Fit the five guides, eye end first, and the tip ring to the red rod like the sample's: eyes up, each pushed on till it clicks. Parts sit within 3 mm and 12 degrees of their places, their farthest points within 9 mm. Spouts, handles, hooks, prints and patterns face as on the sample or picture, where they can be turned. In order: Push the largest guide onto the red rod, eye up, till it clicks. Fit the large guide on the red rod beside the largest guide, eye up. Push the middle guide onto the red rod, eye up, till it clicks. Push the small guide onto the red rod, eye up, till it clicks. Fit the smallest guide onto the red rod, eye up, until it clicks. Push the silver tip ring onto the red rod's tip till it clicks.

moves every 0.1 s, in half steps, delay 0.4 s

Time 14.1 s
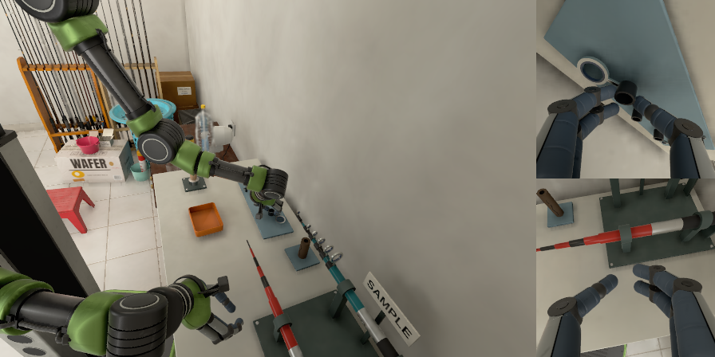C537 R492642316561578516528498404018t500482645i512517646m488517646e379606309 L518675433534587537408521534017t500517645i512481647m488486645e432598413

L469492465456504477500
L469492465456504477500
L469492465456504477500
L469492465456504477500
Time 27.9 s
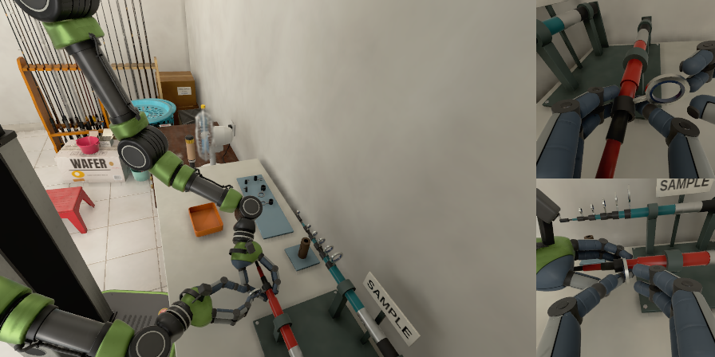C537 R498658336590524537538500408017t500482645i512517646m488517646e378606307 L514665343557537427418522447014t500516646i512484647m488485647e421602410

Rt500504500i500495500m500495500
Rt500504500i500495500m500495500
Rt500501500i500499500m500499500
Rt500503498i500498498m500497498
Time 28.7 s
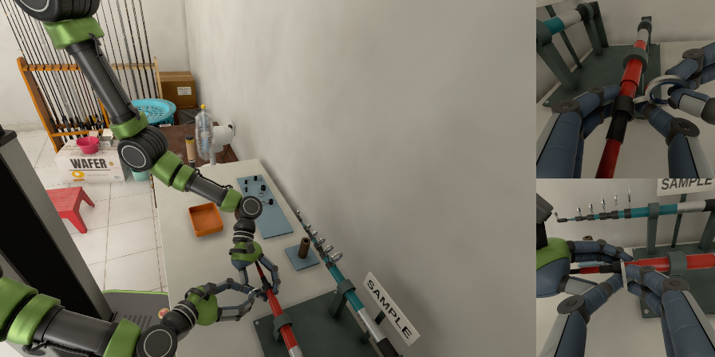C537 R501658337590524537538500408001t500490646i512507647m488508647e380607307 L514665343557537426418522447014t500516646i512484647m488485647e421602410

hold
hold
Lt500499500i500501500
L498498504t500501500i500501500
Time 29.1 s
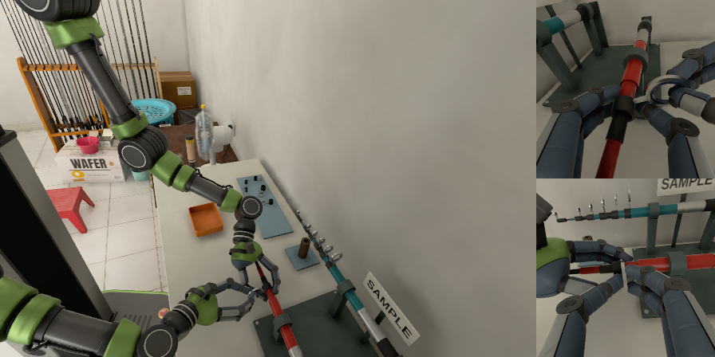C537 R501659337590524537538500408000t500491644i512507646m488507646e380607307 L514665343557537426418522447014t500516646i512484647m488485647e421602410

Lt500502500i500498500m500498500
L496498507t500503500i500497500m500497500
L494498508501500498500t500504500i500495500m500495500
L492498511504498497500t500508500i500492500m500492500
L490498515507498495500i500495500
L490496519509496491500t500504499m500496500
L491496522513496489500i500499500
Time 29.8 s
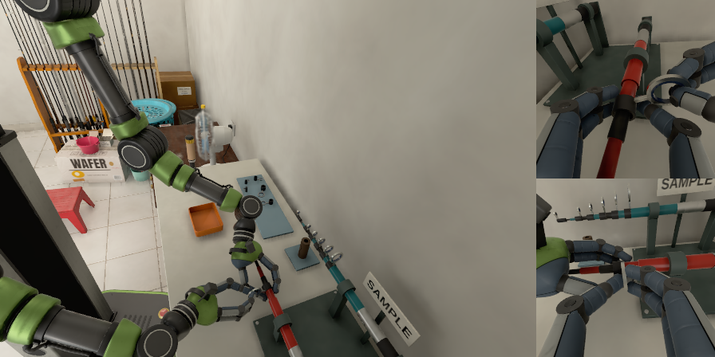C537 R501659337590524537538500408000t500491644i512507646m488507646e380607307 L514665344557537426418522447018t500518646i512483647m488483647e421602410

L491498522513494484500
R498496499500500504500 L492496516514496478500
R500492500497500510500 L492498511515498472500
R501486503493500517500 L495498504515498467500
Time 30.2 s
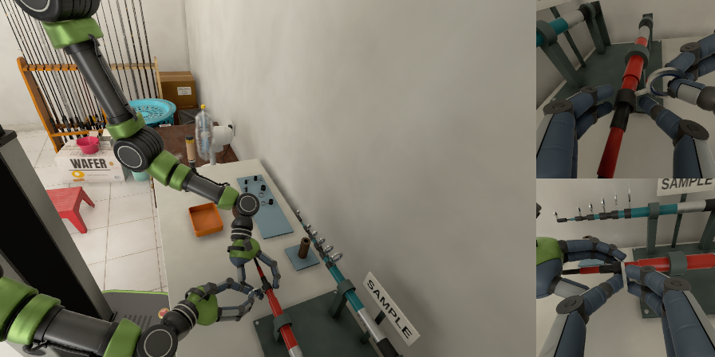C537 R501659337590524537538500408000t500491644i512507646m488507646e380607307 L513665346559538429419526447031t500525646i512477647m488477647e417603411

R504482505489502526500 L496500503517498464500
R506478506486502531500 L497500501517500464500
R508476506484502535500 L497500501516500461500
R508476506484502535500 L499500502516500461500
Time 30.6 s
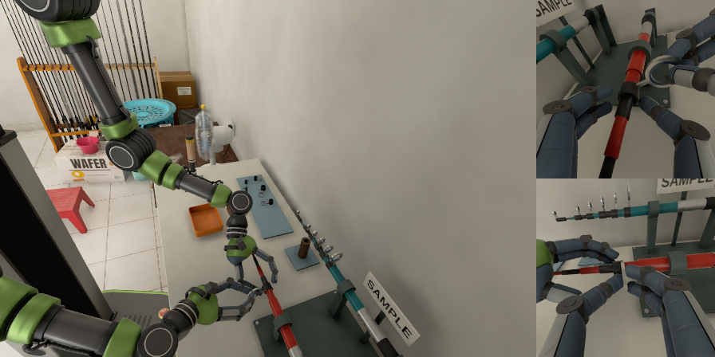C537 R501658337589527537538500408000t500491644i512507646m488507646e380607307 L512665349565536433424540448031t500525645i512477647m488477647e411605412

R510476507483502536500 L497500501516500461500
R512476507485502537500 L497500501515500463500
R514476507485504537500 L498500499515500463500
R514478507483504536500 L497500501515498463500
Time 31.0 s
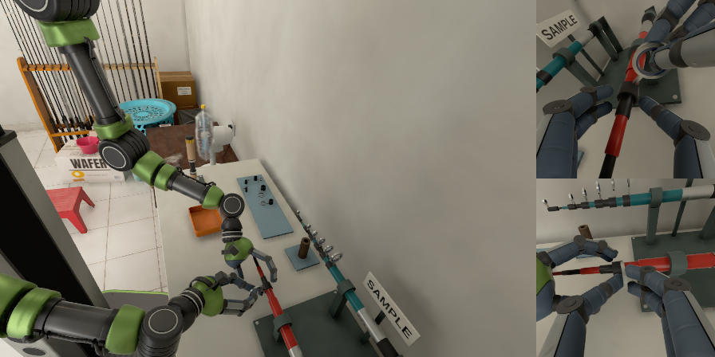C537 R502655338583544534538500407000t500491644i512507646m488507646e379606307 L512665349571527436435559452031t500525645i512477647m488477647e406606413

R513480509483502536500 L497500501516498461500
R516480508483502536500 L497500501516500461500
R516482508483502536500 L499500502516500461500
R516482508483502536500 L499500502517500464500
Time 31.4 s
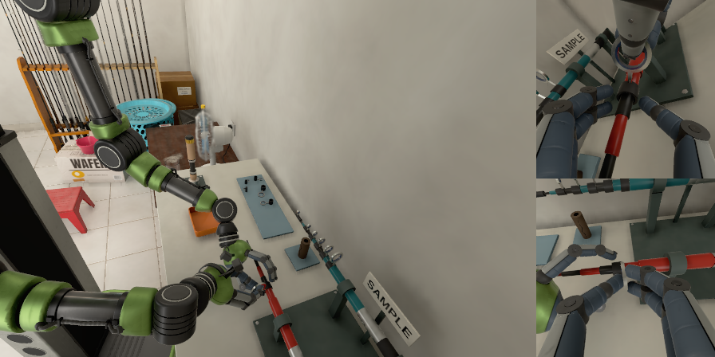C537 R504653339573563528536499407000t500491644i512507646m488507646e383607306 L512665349576517438449575458031t500525645i512477647m488477647e403606413

R518484509483502536500 L497502501517500464500
R518484509483502536500 L497500501514500469500
R519486510483502536500 L497500501510500476500
R519486510483502536500 L499500502506498485500
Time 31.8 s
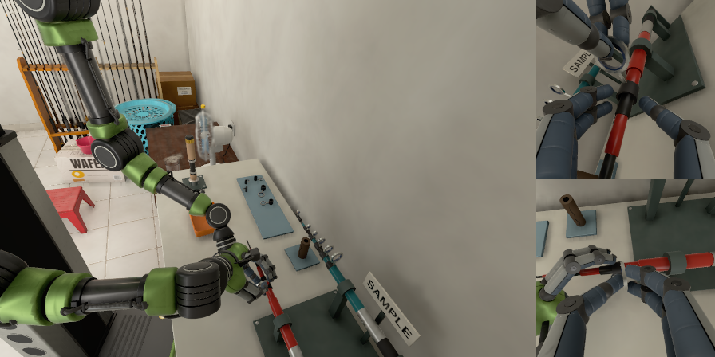C537 R507651340559578521536498407000t500491644i512507646m488507646e392607306 L512664349579506439466587465031t500525645i512477647m488477647e401607413

R521488511483502536500
R518488512484502535500
R518490512483502532500 L498498499
R514490507486500527500
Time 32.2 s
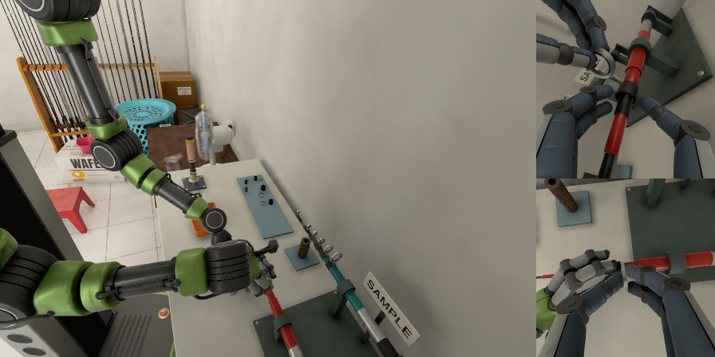C537 R509649341542590512535496406000t500491644i512507646m488507646e405606308 L512664350579497439481594472031t500525645i512477647m488477647e400607413

R510492507490500519500t500506498m500494497
R505494503493500512500
hold
hold
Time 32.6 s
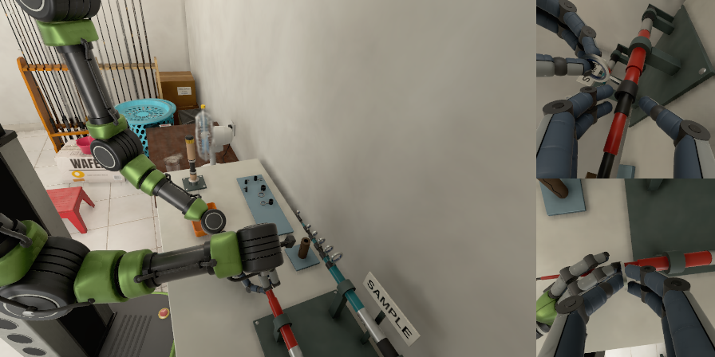C537 R512648343524597503535494406000t500491644i512507646m488507646e418603310 L512665350579496439483595472031t500525645i512477647m488477647e400607413

hold
L497498501
hold
Lt500495500i500506500m500505500
